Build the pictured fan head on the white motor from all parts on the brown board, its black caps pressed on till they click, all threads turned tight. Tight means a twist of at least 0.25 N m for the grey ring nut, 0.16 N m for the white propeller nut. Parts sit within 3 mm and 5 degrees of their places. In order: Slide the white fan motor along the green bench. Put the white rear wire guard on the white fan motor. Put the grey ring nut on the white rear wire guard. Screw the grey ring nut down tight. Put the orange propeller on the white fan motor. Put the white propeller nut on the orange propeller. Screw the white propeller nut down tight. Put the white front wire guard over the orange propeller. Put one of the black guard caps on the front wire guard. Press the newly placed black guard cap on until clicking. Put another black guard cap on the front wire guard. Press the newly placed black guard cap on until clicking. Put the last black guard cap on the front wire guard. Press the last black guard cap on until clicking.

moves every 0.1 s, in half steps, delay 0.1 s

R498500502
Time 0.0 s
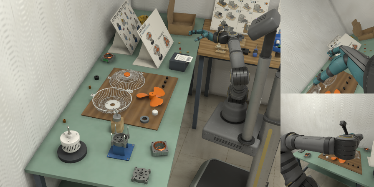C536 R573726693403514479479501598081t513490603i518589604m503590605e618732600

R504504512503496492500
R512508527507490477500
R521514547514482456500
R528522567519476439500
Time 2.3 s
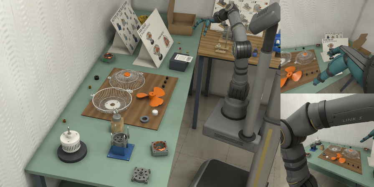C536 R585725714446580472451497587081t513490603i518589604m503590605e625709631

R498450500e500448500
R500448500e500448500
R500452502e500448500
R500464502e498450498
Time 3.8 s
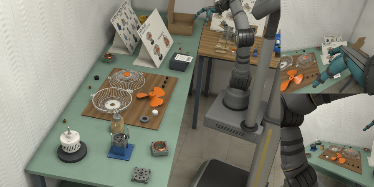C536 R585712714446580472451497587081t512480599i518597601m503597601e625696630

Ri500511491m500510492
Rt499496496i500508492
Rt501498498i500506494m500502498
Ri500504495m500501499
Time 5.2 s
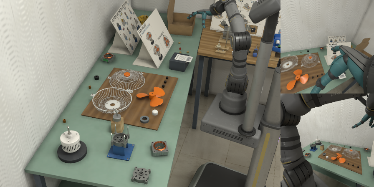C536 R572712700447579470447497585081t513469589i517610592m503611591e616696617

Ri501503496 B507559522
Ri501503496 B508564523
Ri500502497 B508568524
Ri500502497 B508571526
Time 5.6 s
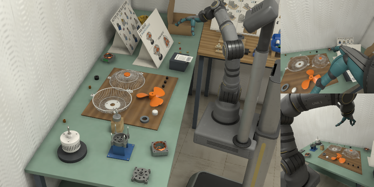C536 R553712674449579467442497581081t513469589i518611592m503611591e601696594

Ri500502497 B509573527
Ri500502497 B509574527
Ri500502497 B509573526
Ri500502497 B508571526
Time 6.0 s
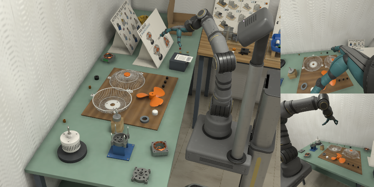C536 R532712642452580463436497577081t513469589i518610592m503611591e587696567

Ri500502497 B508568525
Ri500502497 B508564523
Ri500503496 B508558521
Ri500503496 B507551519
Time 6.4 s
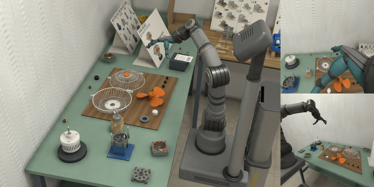C536 R515712613455580460431497572081t513469589i517610592m503611591e575696541

Ri500503496 B505544516
Ri501502497 B504536513
Ri501502497 B504528510
Ri501502497 B503518507
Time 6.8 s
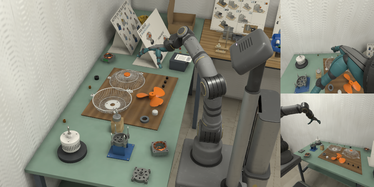C536 R507712595456580458428497569081t513469589i518610592m503611591e570696526

Ri500502497 B501509503
Ri500502497
Ri500502497
Ri500502497
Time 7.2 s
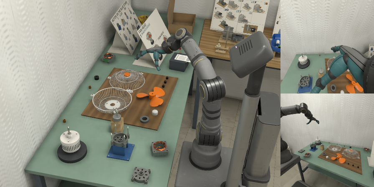C536 R506712593456579458428497569081t513469589i518610592m503611591e569696524

Ri500502496
hold
hold
Ri500499500
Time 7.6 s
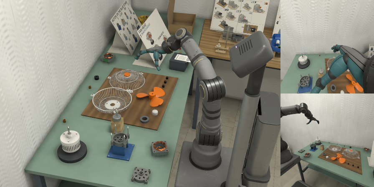C536 R506712593456580458428497569081t513469589i518611589m503611591e569696524

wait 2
R479516495500498500500
R456536486500496498500
R426560479502492498500
R409574473502490498500
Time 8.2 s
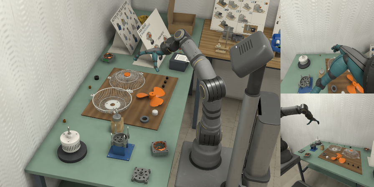C536 R502716591458580457427497568081t513469589i518610590m503611591e569696524

R397584471502488498500
R390590468502488498500
R388592466501488496500
R388592464504488497500
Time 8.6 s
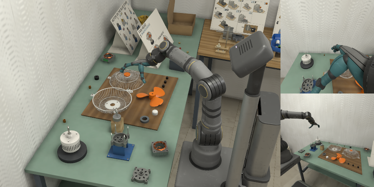C536 R484730586462581455422498562081t513469589i518610590m503611591e568696530

R386592464504488497500
R386592464504488497500
R386592466502488498500
R386592466502488498500
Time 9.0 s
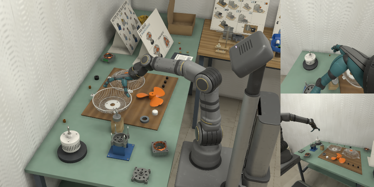C536 R465747580468582453417500556081t513469589i518610590m503611591e565698546

R386592466504490499500
R386592466504490499500
R389586474504490499500
R394580483502492500500
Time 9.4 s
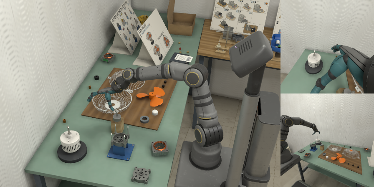C536 R446762574472583452413500550081t513469589i518610590m503611591e552706560

R400568496502496500500
R408558505502498500500
R419546512
R435538514
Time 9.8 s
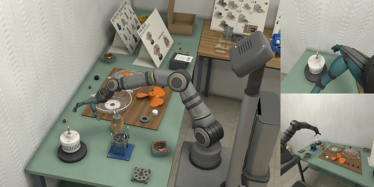C536 R429774572475584452412500547081t513469589i518610590m503611591e536718564

R459524512
hold
hold
hold
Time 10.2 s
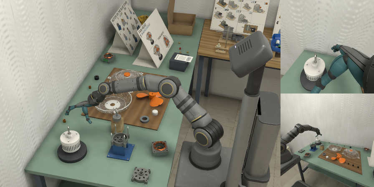C536 R422778574475584452412500547081t513469589i518610590m503611591e532723565

hold
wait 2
R490516497t500505504i500494504m500495504
R479536493
R466558489m500495504
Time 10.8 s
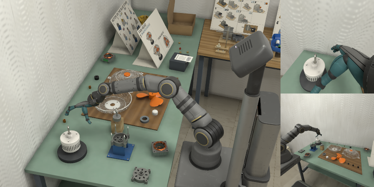C536 R421780574474584452412500547081t513472592i518606593m503607594e530725565

R461566485t500502502
R461566485t501500500m500499500
R467560483t500508504i500494503m500496501
R475552481t500501500i500501499m501500500
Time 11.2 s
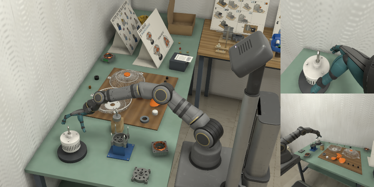C536 R414791571475584452412500547081t513475594i518603595m503604595e524733564

R481544481t500505503i500498502m500498502
R487540482t500496498i500502500m500500501
R489536481t500499500i500498502m500496503
R494524487t500500501i500496503m500496503
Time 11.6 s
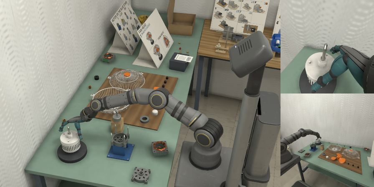C536 R411799568475584452412500547081t513476595i518603596m504602597e520738563

Rt500502502i500495503m500496503
Rt500503502i500496503m500496503
R500498500t500503502i500496503m500495503
Rt500503502i500496503m500495503
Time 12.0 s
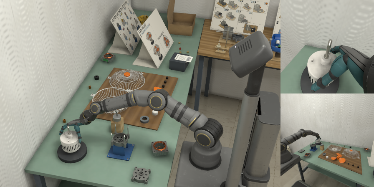C536 R411801567474584452412500547081t513479598i518597600m504597601e520739563

Rt500504502i500494503m500495503
Rt500504502i500493504m500495503
Rm500495502
Rt500501501i501500500m500495501
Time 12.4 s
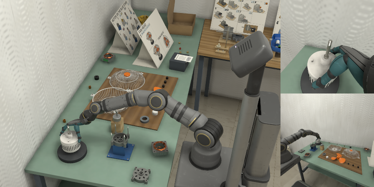C536 R411800567474584452412500547081t513483600i518593603m504590605e520739563

Rt500498499m500495501
Rm500495500
Rt500510504i499492503m500497501
Rt500526506i499483505m500491501
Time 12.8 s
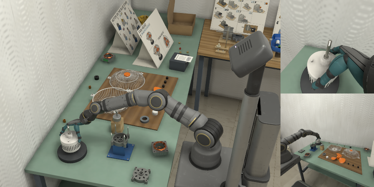C536 R411801567474584452412500547081t513483600i518592603m504587605e520739563

Rt501540505i499473505m500486501
Rt501541503i499472504m500484500
Rm500483500
R505502495500506500500t502538502i498472504
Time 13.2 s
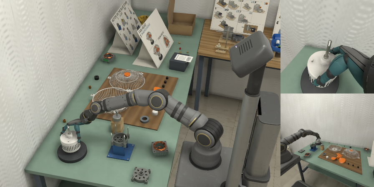C536 R411800567474584452412500547081t512487602i519590603m503588605e520739563

R515502494500512500500
R527502488500518500500t502537502i498471504m501482500
R536504485500524498500t504534501i497469504m501479500
R544506481500526498500
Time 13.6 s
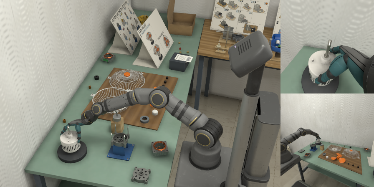C536 R413800566470584455416499554081t509496604i523595601m503594604e522732561

R549508475499528496500t504533499i495468506m500478501
R552510470497530496500
R551510464497534494500i492467507
R543516459497536492500
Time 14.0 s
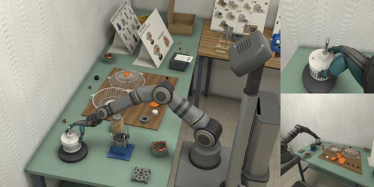C536 R419798565460583461427497568070t510514605i527590604m499603601e525722554

R536520454497536490500t503515498i491473504m504470505
R531522453495536491500t503511498i491473502m506465505
R527522450495536491500t503521491i491458495m507450501
R523522448495534491500t502516493i490459495m508454500
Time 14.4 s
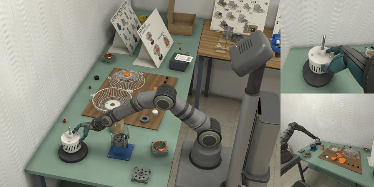C536 R425798563451583472446496584043t514532602i527580606m495595603e525718533

R516524445495532491500t501505498i490468496m508461499
R505528451495526491500t500501499i491472494m508472496
Rt501506497i495476494m502484498
R502532484t501509495i495475493m501488498
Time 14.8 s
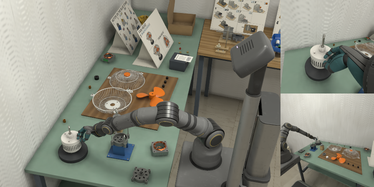C536 R427800555449583479461499592000t515542597i518549602m504551601e524723513

Rt501510496i498485495m500491499
Rt499482507i500508503m500507504
Rt499487507i501505504m500503505
R500500502500500500500t499491505i502503502m500501503
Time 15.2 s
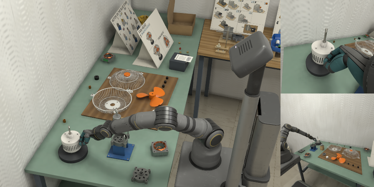C536 R427801555450584479461500592005t513532602i517551605m504549604e524723512

Ri501498501m500497501
Rt500503501i500495500m500495500
Rt500503501i500495500m500495500
Ri500496500m500497500
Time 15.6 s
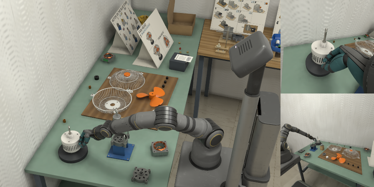C536 R427801555450584479461500592001t512532605i518548606m504544606e524723512

R502488500t500492500i500506500m500510500
R504470497t500486500i500513500m500516500
R506452499t500482500i500518500m500519500
R505442503t500483500i500517500m500517500
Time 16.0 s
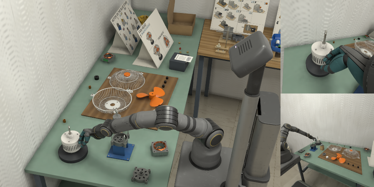C536 R427797554450584479461500592025t512521605i518558606m504558605e525722512

R501444518
R495446535
R489454548
R481462551
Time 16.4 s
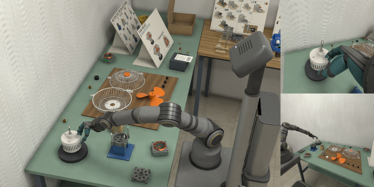C536 R427787559450584479461500592046t512510605i518569606m504569605e527718514

R474476544
R469488537
R466498529
R465502525
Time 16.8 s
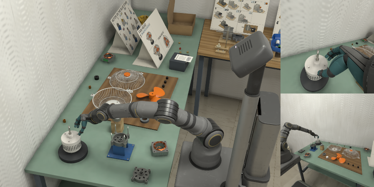C536 R422784566450584479461500592047t512510605i518569606m504569605e524720519

R466510519
R470516513
R472524504
R477530497
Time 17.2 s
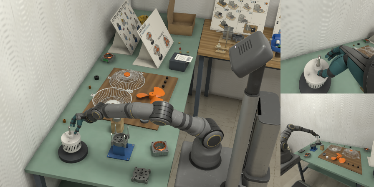C536 R416787568450584479461500592047t512510605i518569606m504569605e519726522

R479530495
R481530493
R485522494
R492516497
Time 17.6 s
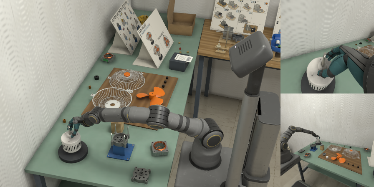C536 R413792567450584479461500592047t512510605i518569606m504569605e516731522

hold
hold
hold
Rt500505500i500497500m500496500
Rt500507500i500495500m500495500
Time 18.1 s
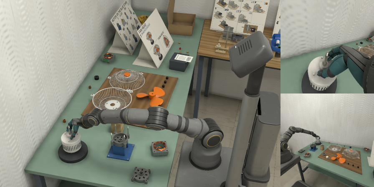C536 R412793567450584479461500592045t512511605i518569606m504568606e516731522

Rm500495500
Rt500505500i500495500m500494500
Rt500505500i500494500m500495500
Rt500505500i500494500m500494500
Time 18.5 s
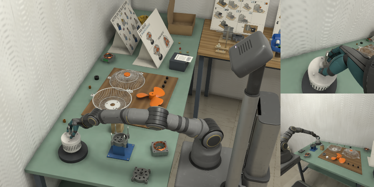C536 R412793567450584479461500592031t512517605i518562606m504561606e516731522

Rt500500499i500494500m500494500
Ri500494500m500494500
Ri500494500m500494500
Ri500493500m500494500
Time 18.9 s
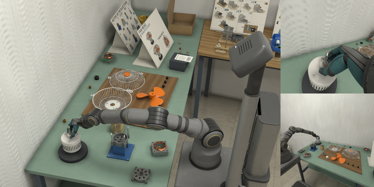C536 R412793567450584479461500592025t512517604i518555606m504554606e516731522

Ri500497499m500499499
Rt501516497i499490496m500495497
Rt503530490i499482492m500491495
Rt504538484i498476488m500487494
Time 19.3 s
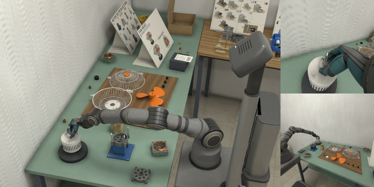C536 R412793567450584479461500592021t512519604i518552605m503553605e516731522

Rt504536484
Rt504536484i497476488m501486494
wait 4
R502498502
hold
hold
R508498497500496500500
R511498492500494500500
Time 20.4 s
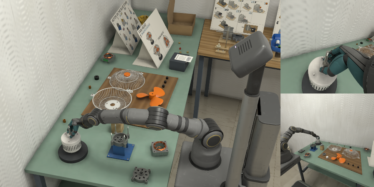C536 R412793567450584479461500592020t512520604i518552605m503553605e516731522

R514498488498490500500
R518498483498488500500
R521498479498488500500t504533485i498472487m502484493
R523498476500486498500
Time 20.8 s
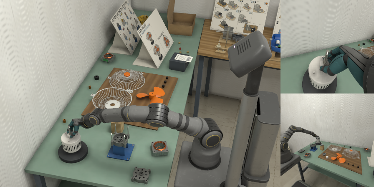C536 R413793566451584476456499590020t514525603i519557606m503557606e518727524

R524498472498488498500
R524500472498488498500
R519498477498492498500
hold
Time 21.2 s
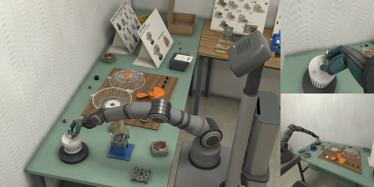C536 R415793563452584474450499587020t515526603i519559607m505559607e520724526

hold
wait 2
R514500486498494498500
R514500482498490498500
R517500477498484498500
